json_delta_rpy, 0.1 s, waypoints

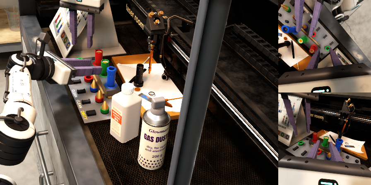R 438 266 78, 66 68 -32, 72 -70 0, 42. L 391 375 103, 0 0 -100, -98 22 0, 42. Base. Camera 559 -793 726, 2 82 -57, 100 3 8

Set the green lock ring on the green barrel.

{"right": {"position": {"x": -0.4, "y": -0.1, "z": 0.4}, "rotation": {"roll": -0.1, "pitch": 0.3, "yaw": 0.0}}, "left": {"position": {"x": -9.8, "y": 12.0, "z": -26.1}, "rotation": {"roll": 0.0, "pitch": 0.0, "yaw": 28.1}}, "base": {"forward": -0.4, "left": 0.0, "turn_left": 0.0}}
